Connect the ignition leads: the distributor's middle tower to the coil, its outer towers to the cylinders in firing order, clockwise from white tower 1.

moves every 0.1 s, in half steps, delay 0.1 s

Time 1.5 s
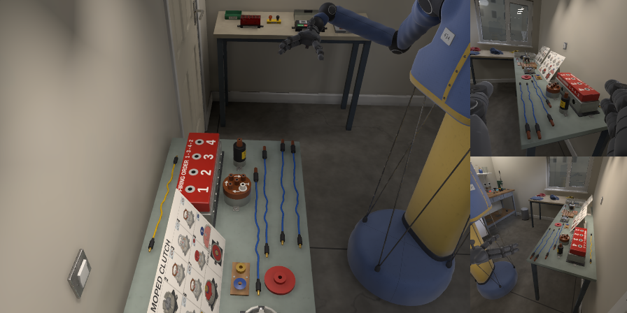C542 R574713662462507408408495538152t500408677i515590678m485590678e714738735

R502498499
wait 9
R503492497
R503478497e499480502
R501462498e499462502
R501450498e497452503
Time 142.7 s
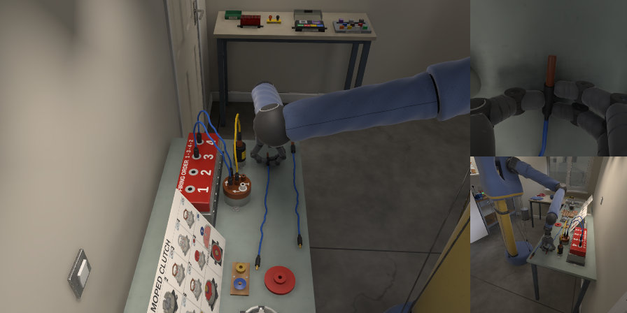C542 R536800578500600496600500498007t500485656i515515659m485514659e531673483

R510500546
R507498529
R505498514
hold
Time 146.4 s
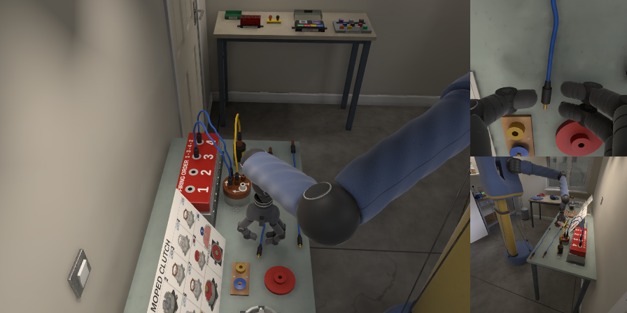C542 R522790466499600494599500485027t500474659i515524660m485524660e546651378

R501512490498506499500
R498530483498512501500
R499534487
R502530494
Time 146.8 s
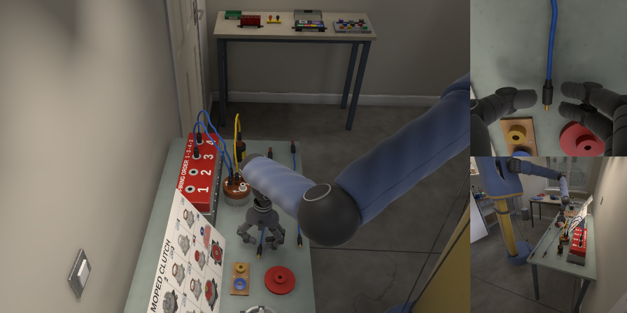C542 R521795463499600493598500480027t500474659i515524660m485524660e547654379

R502522499500500500500
R504514499
hold
hold
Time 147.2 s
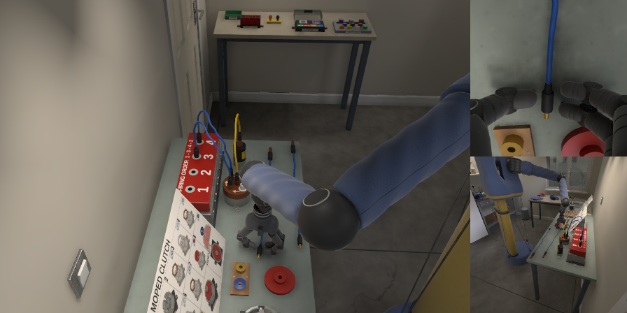C542 R521799463499600493598500480027t500474659i515524660m485524660e547657379

R502496501
hold
R502498501
R499500502
R499500502
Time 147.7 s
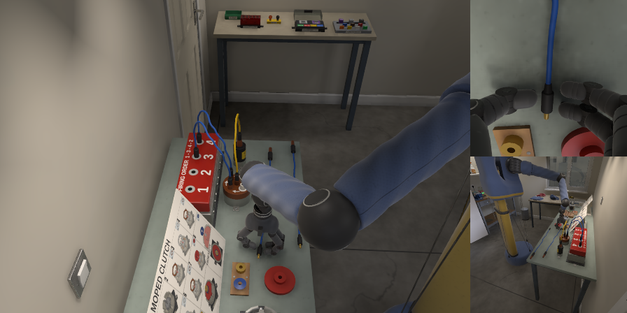C542 R521800463499600493598500480027t500474659i515524660m485524660e547657379

R502502501
R502504501
R502506501
R502506501
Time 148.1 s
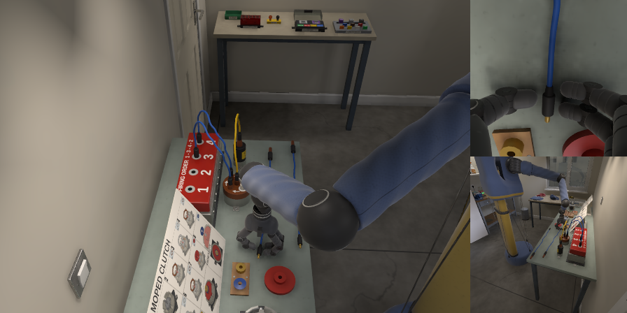C542 R521801463499600493598500480027t500474659i515524660m485524660e547658380

R502496501
hold
hold
hold
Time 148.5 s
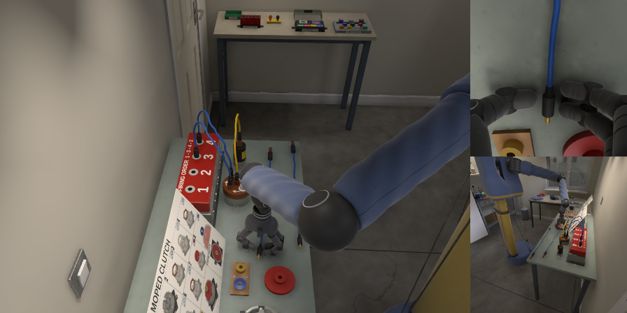C542 R521801463499600493598500480027t500474659i515524660m485524660e547658380

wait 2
Rt500502500m500499500
Rt500506500i500495500m500495499
hold
Rm500495500
Rt500503500i500495500m500495500
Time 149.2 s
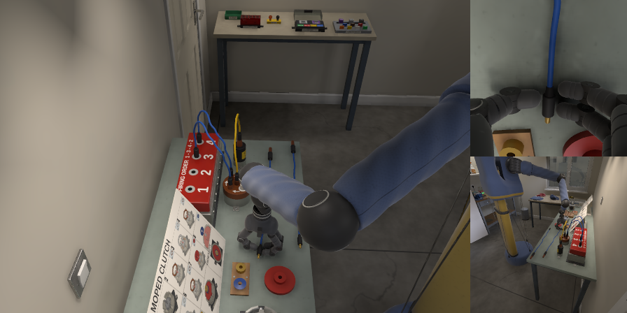C542 R521801463499600493598500480017t500480658i515520660m485520660e547658380

Ri500495500m500495500
Rt500503500m500495500
Rt500498500i500495500m500501500
R502498499i500495500
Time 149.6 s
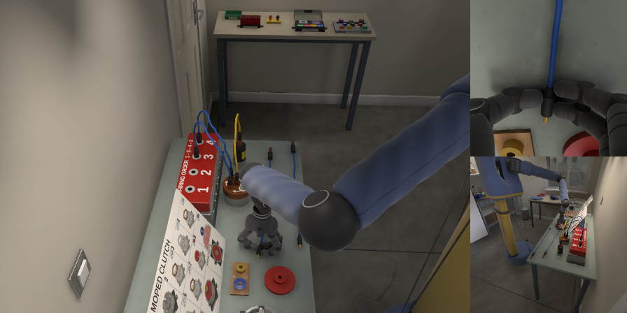C542 R521801463499600493598500480012t500481659i515515660m485516660e547658380

Ri500495500
Rt500506497i500497498m500495498
Rt500515492i500492494m500487494
Rt500522486i500486490m500481490
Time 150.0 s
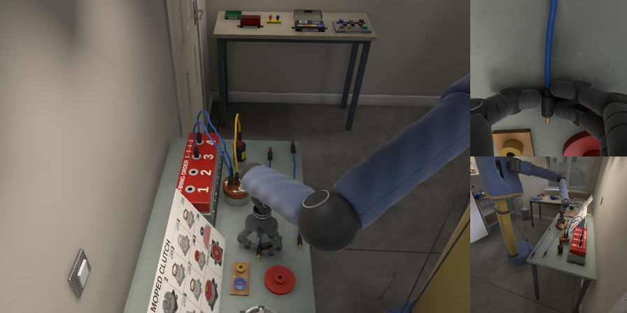C542 R521801463499600493598500480009t500482658i515512659m485515659e547658380

Rt500523486i500483490m500481490
Rm500482490
hold
Rt500520487i500483491m500482491
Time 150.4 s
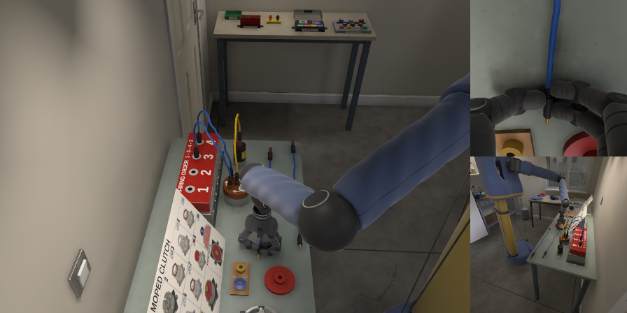C542 R521801463499600493598500480003t500486657i515510658m485513658e547658380

hold
R502486501
R502470501
R503450503502500507500t500521486i500482490m500481490
R504432507508498515500
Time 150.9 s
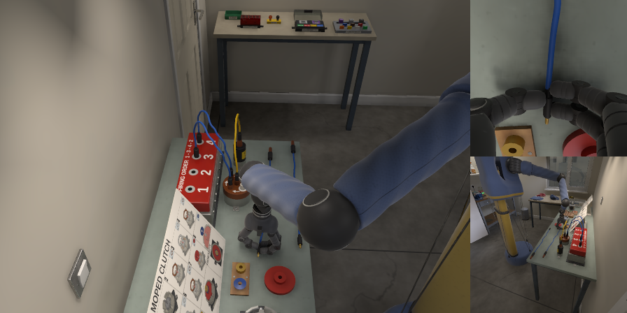C542 R520797463498600494598501480003t500486657i515510659m485512659e548654378

R505410514516494527500
R507392520521490537500
R506386533525488540500
R500386546528486543500
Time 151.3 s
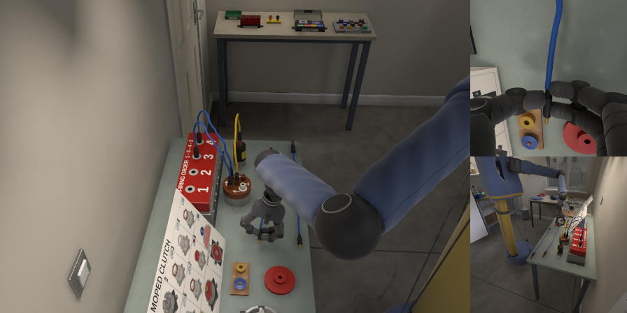C542 R521777467476597505596525487003t500486657i515510659m485512659e558646362

R499394558528486541500
R499402566529486539500e552538460
R496410578531484537500e549564472
R494416585532484535500
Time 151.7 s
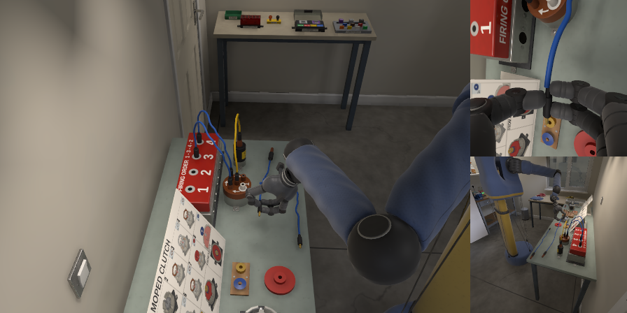C542 R519754481447583520585553505003t500486657i515510659m485512659e568652354

R495426590533482530500
R496440590536480520500
R496452592538480514500e549634517
R496464590541480509500e549630528
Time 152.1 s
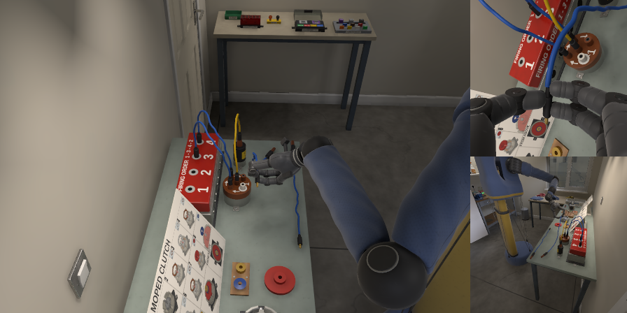C542 R517739500430565530572562532003t500486657i515510659m485512659e576676357

R497476582543482503500
R497490574543482501500
R494504567545482502500
R493518556545482502500
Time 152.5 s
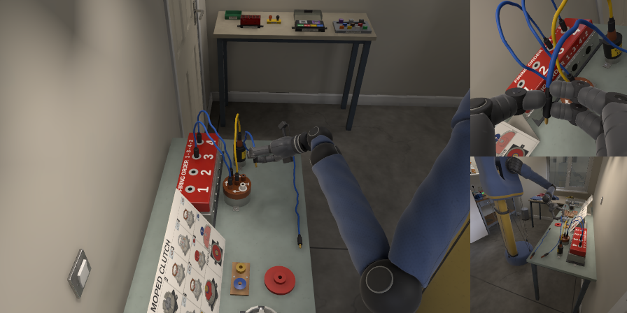C542 R516736518425555538565548559003t500486657i515510659m485512659e584702366

R494526546542482505500e549604557
R495532542540482507500e541594563
R493538533537478510500e553602574
R492540529534476511500
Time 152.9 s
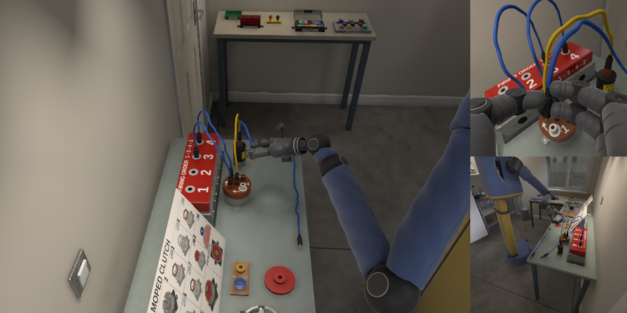C542 R514741528419541542555527579003t500486657i515510659m485512659e594723379

R493542525532474513500
R492542521527470514500
R493542517525466515500
R494544515523464516500e563584619
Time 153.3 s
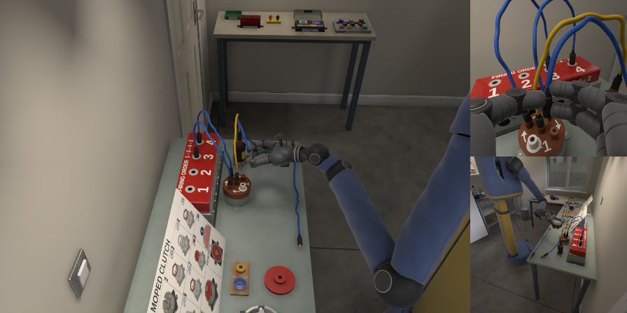C542 R511750532409526532536511593003t500486657i515510659m485512659e610744399

R489544511518462517500e554574630
R483544510514458518500e548566643
R485536508508462515500e552556638
R492526508505470512500e560544616
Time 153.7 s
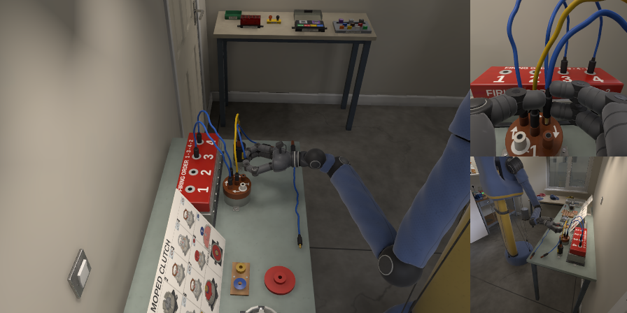C542 R507759533401511508508501600003t500486657i515510659m485512659e622757425

R497514503504482507500e547528579
hold
R503498503
Rt500523485
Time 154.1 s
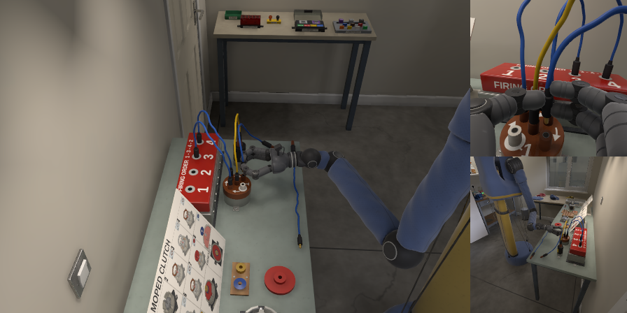C542 R505762533400507498498498600004t500485658i515510660m485513660e628761434

hold
hold
Ri500480488m500479488
R501498502
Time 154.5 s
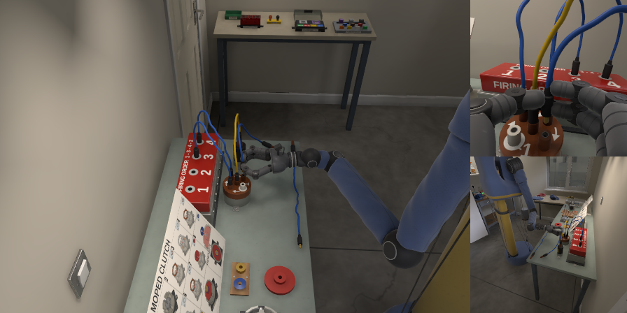C542 R505762534400507498498498600005t500484659i515511660m485513661e628761435

hold
hold
hold
R508504500497500503500e512504509
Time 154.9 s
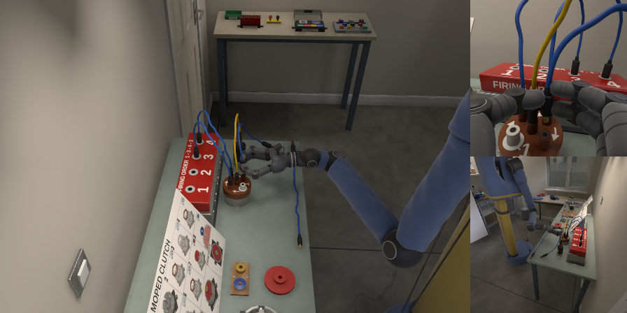C542 R505762534400507498498498600006t500484659i515511661m485514662e628761435

R514512502493500504500e527508514
R512514501e529508514
R506508500e524506513
R504504501e512504509
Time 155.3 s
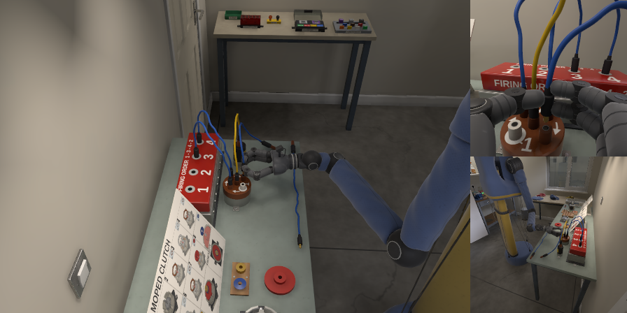C542 R507765534400505497497502600006t500484659i515511661m485514662e635762437

hold
hold
R502496499
hold
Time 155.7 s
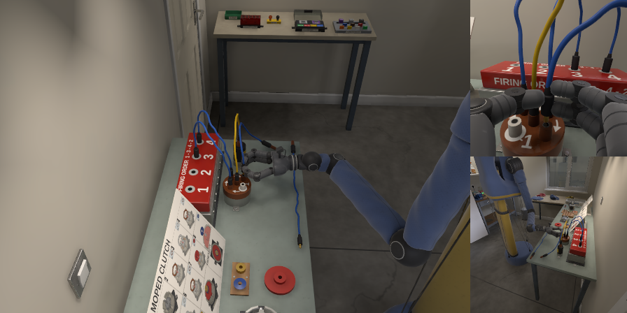C542 R507766534400505497498502600006t500484659i515511661m485514662e635763437

hold
hold
R504496499
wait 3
R504498501502500499500e510504511
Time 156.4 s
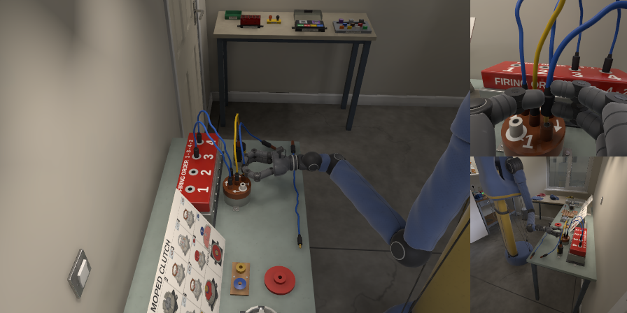C542 R507766534400505497498501600006t500484659i515511661m485514662e635763436

R504500501505500497500e521506514
Re516504510
hold
R502500501e508502508
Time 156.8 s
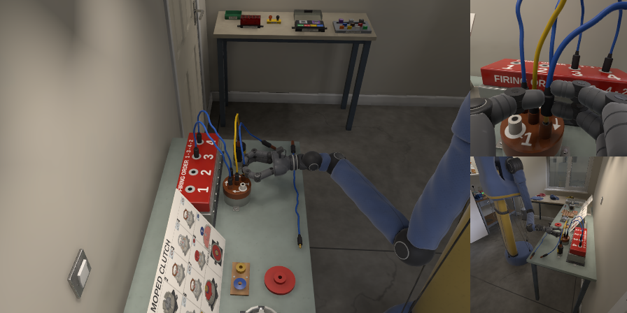C542 R507766534400507498498499600006t500484659i515511661m485514662e639763438

R502504501e517504513
R504506501
R504506501
R502506501
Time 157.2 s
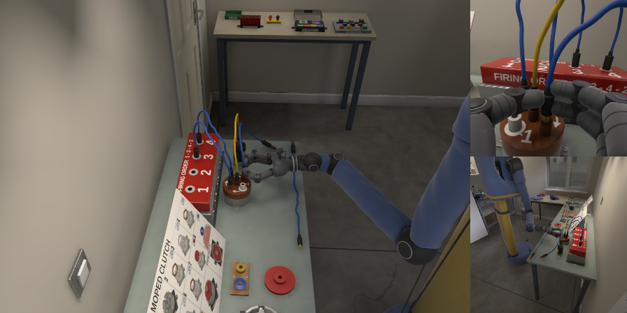C542 R507767534400507498497499600006t500484659i515511661m485514662e642764439

R502508499
R502510499
hold
hold
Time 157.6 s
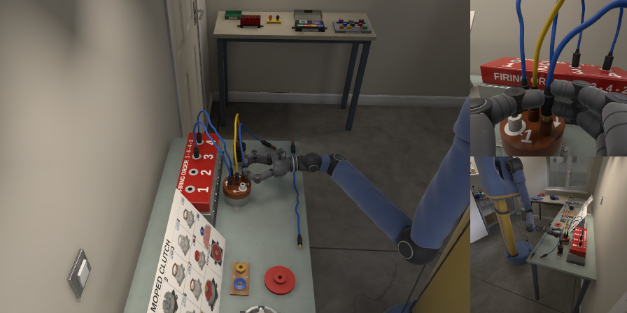C542 R507768534400507498498499600006t500484659i515511661m485514662e642764439

R502498501
R502488501
R500486500
R501488498
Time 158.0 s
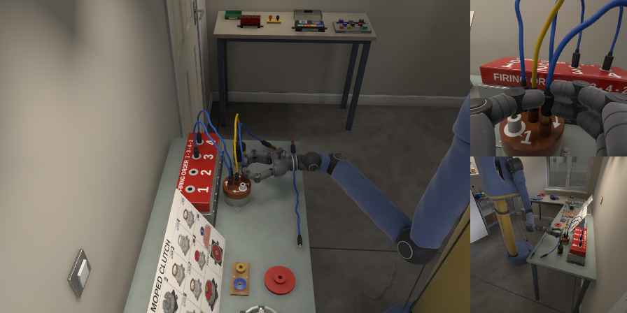C542 R507767534400507498498500600006t500484660i515511661m485514662e642764439

hold
hold
hold
hold
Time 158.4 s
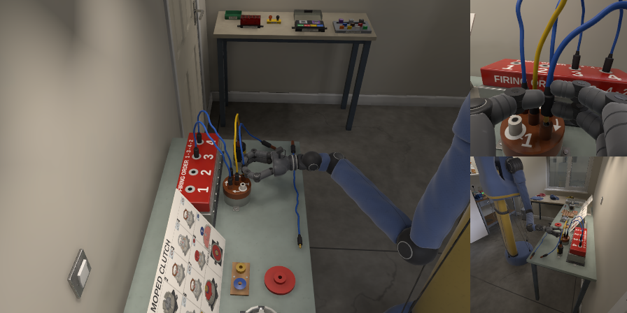C542 R507766534400507498498499600006t500484660i515511661m485514662e642764439

hold
R502496501
R502496501
R502498501503500497500
R502502501
R502504501
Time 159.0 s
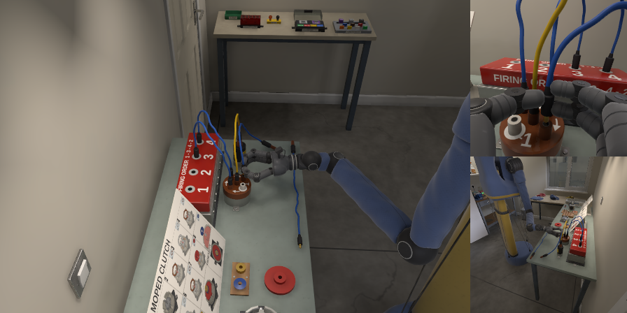C542 R506766534400508498497498600006t500484660i515511661m485514662e642764439

R504506501
R504506501
R502506501
R502508501
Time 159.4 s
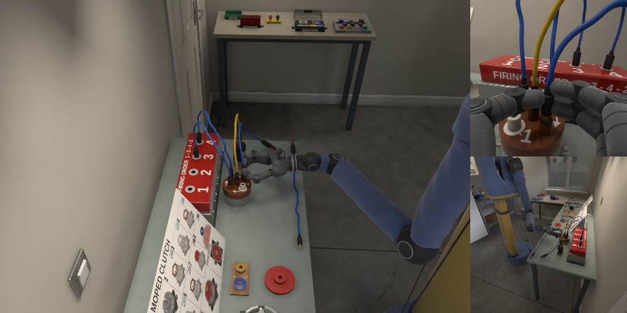C542 R506768534400508498497498600006t500484660i515511661m485514662e642764440

R504506501
hold
hold
hold
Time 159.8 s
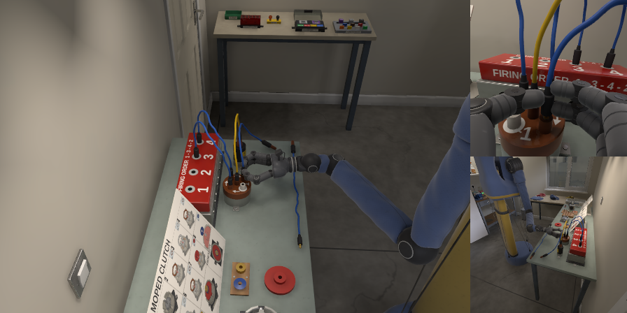C542 R506769534400508498497498600006t500484660i515511661m485514662e642764440

R504506501
R504514501
R504518501e493500502
R504522501
